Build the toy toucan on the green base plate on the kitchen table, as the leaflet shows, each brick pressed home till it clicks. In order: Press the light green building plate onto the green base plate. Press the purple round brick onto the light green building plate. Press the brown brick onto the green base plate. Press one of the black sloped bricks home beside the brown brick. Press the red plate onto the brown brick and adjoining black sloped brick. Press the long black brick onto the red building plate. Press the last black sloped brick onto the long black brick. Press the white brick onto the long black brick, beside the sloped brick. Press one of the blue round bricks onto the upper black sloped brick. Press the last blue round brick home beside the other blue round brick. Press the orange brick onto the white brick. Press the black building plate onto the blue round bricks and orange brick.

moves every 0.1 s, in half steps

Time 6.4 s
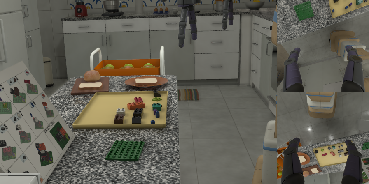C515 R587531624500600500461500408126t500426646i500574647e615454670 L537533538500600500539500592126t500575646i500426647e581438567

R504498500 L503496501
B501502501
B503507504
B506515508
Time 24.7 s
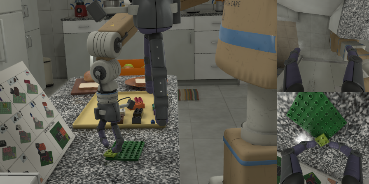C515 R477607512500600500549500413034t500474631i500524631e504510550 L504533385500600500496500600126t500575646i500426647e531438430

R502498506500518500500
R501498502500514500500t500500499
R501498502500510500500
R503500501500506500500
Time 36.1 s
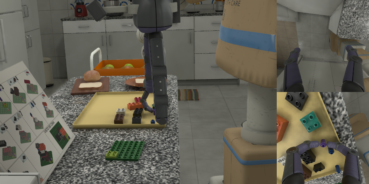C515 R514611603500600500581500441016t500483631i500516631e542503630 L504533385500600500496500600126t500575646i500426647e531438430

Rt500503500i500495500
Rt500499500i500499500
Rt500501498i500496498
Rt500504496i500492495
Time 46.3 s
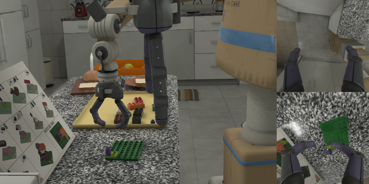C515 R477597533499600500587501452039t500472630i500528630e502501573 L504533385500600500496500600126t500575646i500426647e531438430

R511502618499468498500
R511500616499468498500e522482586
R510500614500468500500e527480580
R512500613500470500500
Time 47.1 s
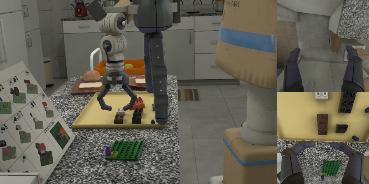C515 R480599578500600499600500490039t500472630i500528630e514496607 L504533385500600500496500600126t500575646i500426647e531438430

R506518549
R505524535503496501500
R503524518
R501518508500498500500
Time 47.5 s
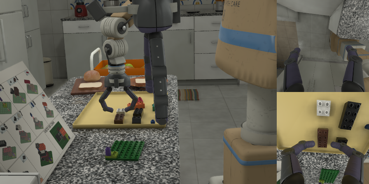C515 R481603586500600500600500494039t500472630i500528630e516499609 L504533385500600500496500600126t500575646i500426647e531438430

R503508501
hold
hold
hold
R502498499
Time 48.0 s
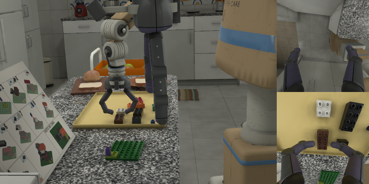C515 R481605587500600500600500495039t500472630i500528630e516500609 L504533385500600500496500600126t500575646i500426647e531438430

hold
R502504499
R501512497
R501518497
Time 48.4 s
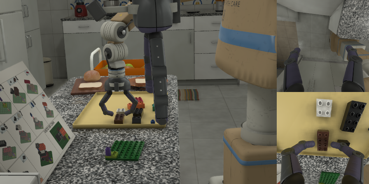C515 R481607587500600500600500495039t500472630i500528630e516501609 L504533385500600500496500600126t500575646i500426647e531438430

R502518499
R502512499
R502508499
hold
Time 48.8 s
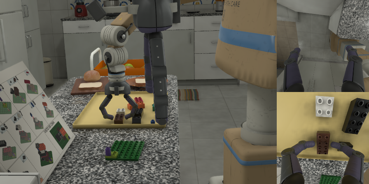C515 R481610587500600500600500495039t500472630i500528630e516503607 L504533385500600500496500600126t500575646i500426647e531438430

hold
Rt500506500i500495500
hold
hold
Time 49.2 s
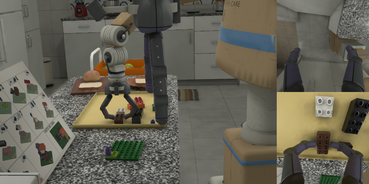C515 R481610587501600500600499495031t500477630i500524630e515503607 L504533385500600500496500600126t500575646i500426647e531438430

Rt500502500i500496500
Ri500496500
Rt500500499i500495499
Rt500507495i500485493
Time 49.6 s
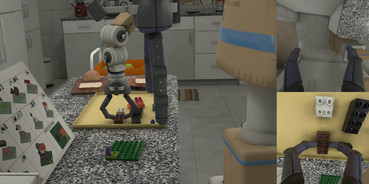C515 R481610587501600500600499495028t500477630i500522630e515503607 L504533385500600500496500600126t500575646i500426647e531438430

Rt500514492i500477487
R502498499501502502500t500515491i500477486
Rt500517491i500475486
hold
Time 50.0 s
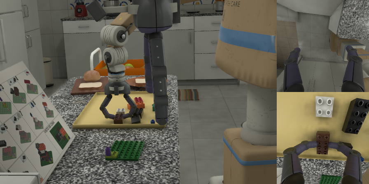C515 R480610587500600500600500494026t500478629i500520629e515503607 L504533385500600500496500600126t500575646i500426647e531438430

Rt500517491
hold
hold
R503492497
R503482497
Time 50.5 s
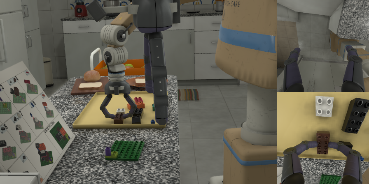C515 R481610587500600500600500494026t500478629i500521630e515503607 L504533385500600500496500600126t500575646i500426647e531438430

R502464495501496502500t500516492i500476487
R503450490500494500500t500512494i500482491
R503446475500486500500t500508496i500487494
R506450461500476500500i500488495e486464486
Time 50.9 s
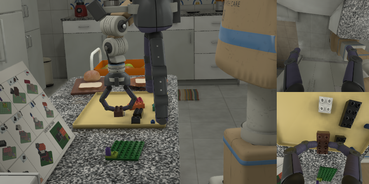C515 R481600583500600500600500501026t500478630i500521630e516498609 L504533385500600500496500600126t500575646i500426647e531438430

R507464441500462500500e479476474
R506480427500452500500e471486460
R508492411500444500500
R510496404500438500500
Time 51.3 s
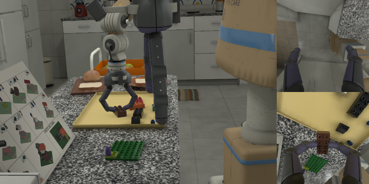C515 R482597567500600500593500537026t500478630i500521630e511494602 L504533385500600500496500600126t500575646i500426647e531438430

R510498398500432500500
R510498398500430500500
R512498397500430500500
R512500397500432500500
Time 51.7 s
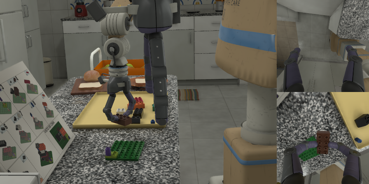C515 R484597546500600500563500577026t500478630i500521630e504494586 L504533385500600500496500600126t500575646i500426647e531438430

R510500399500436500500
R509500406500442500500
R509502419498452501500
R507508431498462501500i500488494e494506429
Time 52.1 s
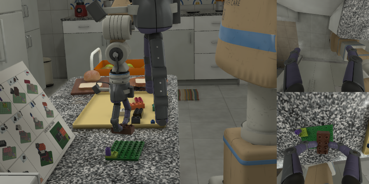C515 R485598529500600500532500595026t500478630i500521630e501494569 L504533385500600500496500600126t500575646i500426647e531438430

R508516448498474501500e498508441
R505520462500482500500e501518452
R504526477500490500500i500486493e503526469
R505532490t500507497i500488495e503530480
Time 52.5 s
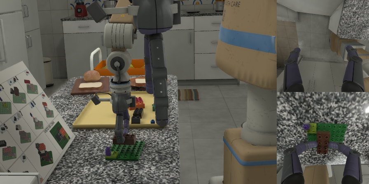C515 R486604520500600500518500598026t500478630i500521630e501497559 L504533385500600500496500600126t500575646i500426647e531438430

R501524497
R502516499i500488494
hold
hold
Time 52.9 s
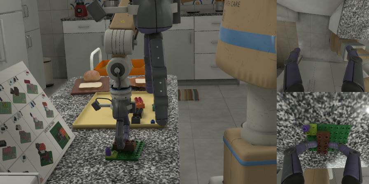C515 R486607519500600500518500598026t500478630i500521630e502500557 L504533385500600500496500600126t500575646i500426647e531438430

hold
R503498501
R502502499500498500500
R502504499
R503504501
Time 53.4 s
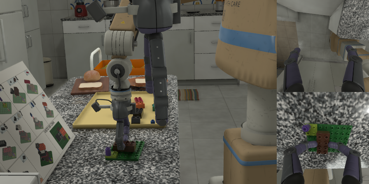C515 R486608519500600500517500599026t500478630i500521630e502501557 L504533385500600500496500600126t500575646i500426647e531438430

R503504501
R503506501
R501508502
R503510501
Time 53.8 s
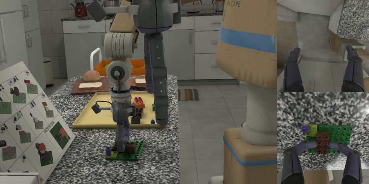C515 R486609519500600500517500599026t500478629i500521629e502502556 L504533385500600500496500600126t500575646i500426647e531438430

R503512501t500509496i500485494
R503514501t500511495i500482492
R503518503t500512495i500480491
R503520503t500514494i500477489
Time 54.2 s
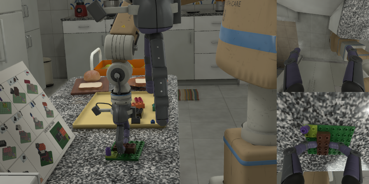C515 R486611519500600500517500599026t500479628i500522628e502503556 L504533385500600500496500600126t500575646i500426647e531438430

R503518503t500515493i500475487
R503518503t500516493i500474487
R503520503
R503520503
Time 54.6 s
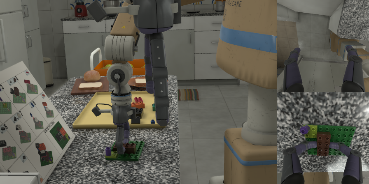C515 R486611518500600500517500599026t500479628i500522628e502504556 L504533385500600500496500600126t500575646i500426647e531438430

R503520503
R503520503
R503520503
R503520503
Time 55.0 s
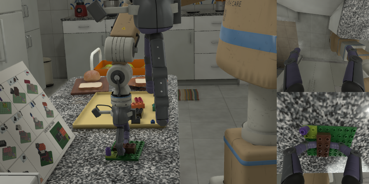C515 R486612518500600500517500599027t500479627i500522628e502505555 L504533385500600500496500600126t500575646i500426647e531439430

R503520503e506524498
R503522503e506528500
Re506528504
hold
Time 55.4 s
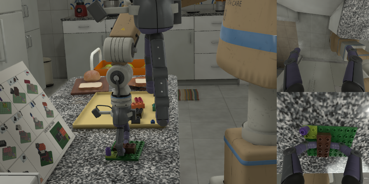C515 R486612518500600500517500599027t500479627i500523627e503506556 L504533385500600500496500600126t500575646i500426647e531438430

hold
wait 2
R504510505t500508498i500485496
R504502505t500499500i500499501
R504498505t500498499i500501500
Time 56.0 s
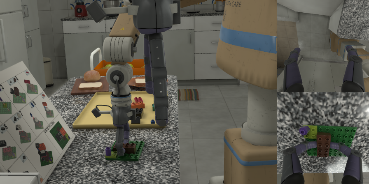C515 R486612519500600500517500599027t500479627i500522628e503507557 L504533385500600500496500600126t500575646i500426647e531439430

R503496503t500496500i500504500
R503494503t500496501i500504500
Rt500497502
R503486501t500497501i500503501
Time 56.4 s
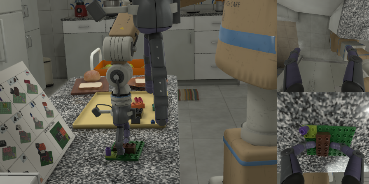C515 R486612519500600500517500599035t500474628i500526628e502506557 L504533385500600500496500600126t500575646i500426647e531438430

R503476501500502500500t500497501i500503502
R504456505500510500500t500497501
R503444507498520501500i500502502
R503448514500532500500t500499501
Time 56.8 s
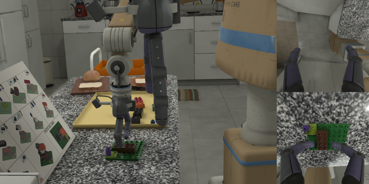C515 R486604519500600500524500597042t500471629i500529630e501501560 L504533385500600500496500600126t500575646i500426647e531438430

R505460519500544500500t500499501
R508472525500556500500
R507484529500566500500
R508490531499572498500
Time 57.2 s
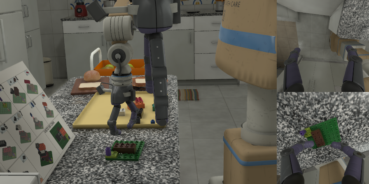C515 R487598523499600500553500585043t500470630i500530631e501499567 L504533385500600500496500600126t500575646i500426647e531438430

R509492533499572498500e502504533
R507494534500572500500
R507496534500572500500
R508496531500572500500
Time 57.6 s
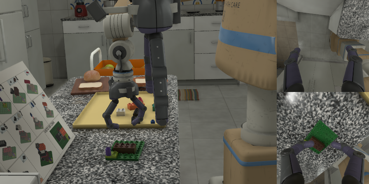C515 R488597530500600500591500541043t500470630i500530631e502501575 L504533385500600500496500600126t500575646i500426647e532439430

R508498531500572500500
R509498533500572500500
R507498534500574500500
R509500533500574500500
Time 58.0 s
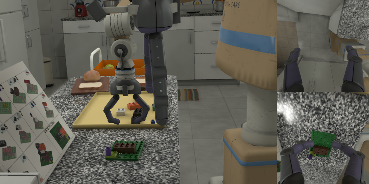C515 R489597537499600500600500490043t500470630i500530631e504503582 L504533385500600500496500600126t500575646i500426647e532439430

R509500533500574500500
R507498534500572500500e510504526
R506498532500572500500e507488523
R506500532500574500500e507488523
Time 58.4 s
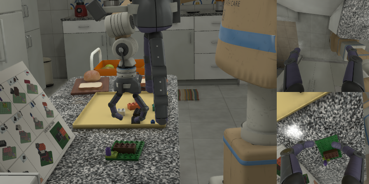C515 R490597544499600500581501442043t500470630i500530631e506504589 L504533385500600500496500600126t500575646i500426647e531438430

R508500531500574500500
R508498531500572500500
R509498533500572500500
R509500533500572500500
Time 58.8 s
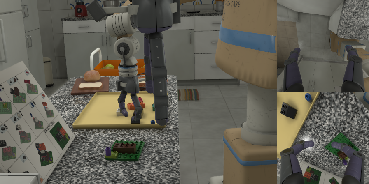C515 R491598551500600500540500408043t500470630i500530631e508504595 L504533385500600500496500600126t500575646i500426647e531438430

R506498532498572501500e511494524
R506498532500572500500e512492525
R508498531500572500500e514498525
R508500531500574500500e516506526
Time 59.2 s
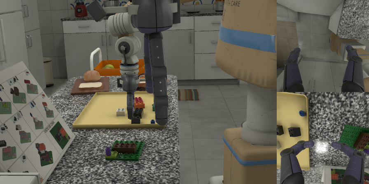C515 R492598557500600500489500401043t500470630i500530631e511504601 L504533385500600500496500600126t500575646i500426647e531438430

R506500532500572500500e516504526
R508500531500572500500e516504524
R508498531500572500500
R508498531500574500500
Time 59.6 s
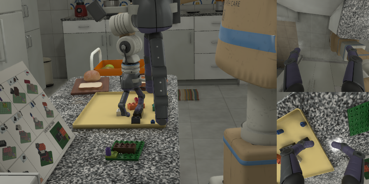C515 R493598564500600500441500419043t500470630i500530631e515505606 L504533385500600500496500600126t500575646i500426647e531438430

R508500531498572501500
R509500533500572500500
R507500534500572500500
R508500538500568500500
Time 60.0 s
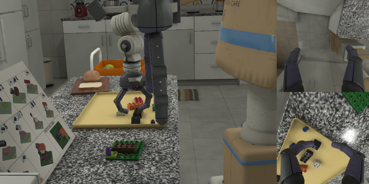C515 R494598570500600500411500454043t500470630i500530631e520506612 L504533385500600500496500600126t500575646i500426647e531438430

R510500541500564500500
R509502539500554500500
R508508538500544500500e518496519
R508516531501532502500
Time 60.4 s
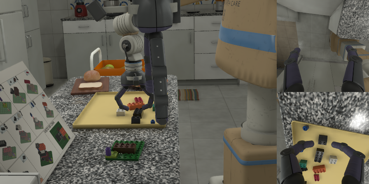C515 R496600579500600500400500499043t500470630i500530631e525507617 L504533385500600500496500600126t500575646i500426647e531438430

R505522524501520502500
R505516513500510500500
hold
R502498499
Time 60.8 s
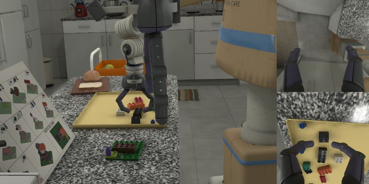C515 R496603583500600500400500509043t500470630i500530631e527508618 L504533385500600500496500600126t500575646i500426647e531438430

hold
R502498499
R502504499
R503510501
R503508501
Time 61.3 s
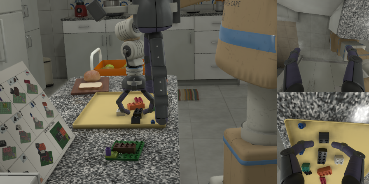C515 R496605583500600500400500509043t500470630i500530631e527508618 L504533385500600500496500600126t500575646i500426647e531438430

hold
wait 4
R500498496
hold
hold
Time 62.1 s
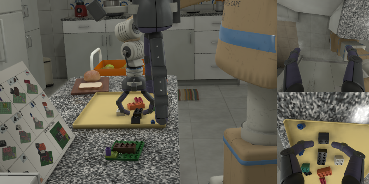C515 R496605583500600500400500509043t500470630i500530631e526509618 L504533385500600500496500600126t500575646i500426647e531438430

hold
R499504498
R499512498500498500500
R499520498500496500500
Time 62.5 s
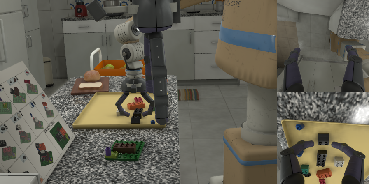C515 R496608583500600500400500508043t500470630i500530631e526509617 L504533385500600500496500600126t500575646i500426647e531438430

R499520498500494500500
R500516500
R502508499
hold
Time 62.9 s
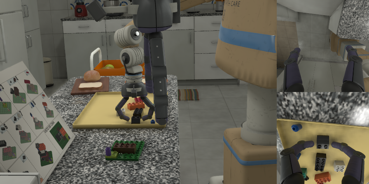C515 R496611583500600500400500506043t500470630i500530631e526511616 L504533385500600500496500600126t500575646i500426647e531438430

R502498499
R502498499
hold
Rt500507500i500495500
hold
Ri500495500
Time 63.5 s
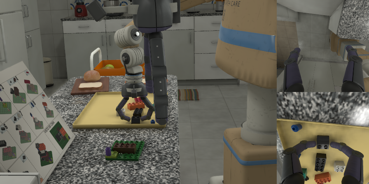C515 R496611583500600500400500506033t500476630i500526630e526512616 L504533385500600500496500600126t500575646i500426647e531438430

Rt500502500i500495500
Rt500502500i500495500
Ri500495500
Rt500500499i500496499
Rt500505496i500488494
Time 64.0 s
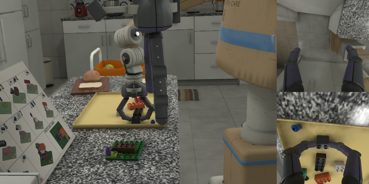C515 R496611583500600500400500506028t500476630i500521631e526512616 L504533385500600500496500600126t500575646i500426647e531438430

Rt500511493i500481489
Rt500513494i500481489
Rt500514494i500480490
hold
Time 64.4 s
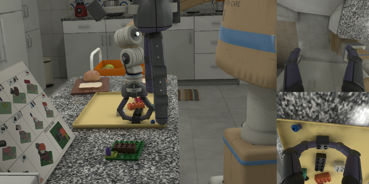C515 R496611583500600500400500506026t500478629i500520629e526512616 L504533385500600500496500600126t500575646i500426647e531438430

Ri500479489
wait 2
R502490499
R502480499
R503462497501494502500
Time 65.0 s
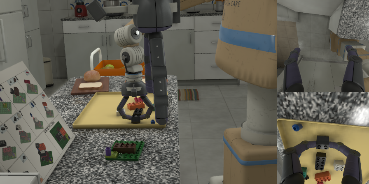C515 R496609583500600500400500506026t500478629i500520630e526511617 L504533385500600500496500600126t500575646i500426647e531438430

R501450491501486502500
R499450486500476500500
R498458479499466498500
R500472472501454497500
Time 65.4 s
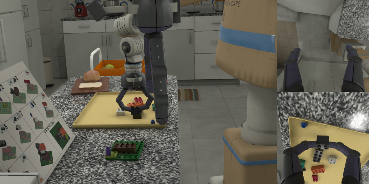C515 R495600580500600500401500490026t500478629i500520630e525507617 L504533385500600500496500600126t500575646i500426647e531438430

R498482467502442499500
R496488463500434500500
R495490459500432500500e472492472
R497494458500430500500e471492468
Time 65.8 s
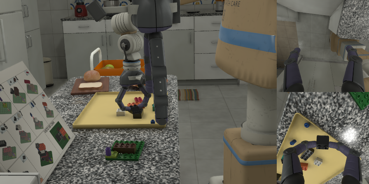C515 R494598574500600500412500453026t500478629i500520630e520505613 L504533385500600500496500600126t500575646i500426647e531438430

R497496458500430500500e473496470
R497498458500428500500e471498464
R497498458500430500500
R497498458500430500500
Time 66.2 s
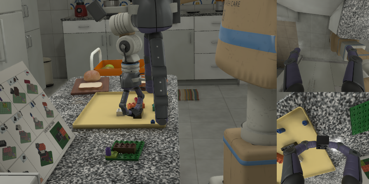C515 R493598564500600500452500412026t500478629i500520630e515504606 L504533385500600500496500600126t500575646i500426647e531438430

R497498458500430500500
R497498458500430500500
R497498458500430500500
R495498459500430500500
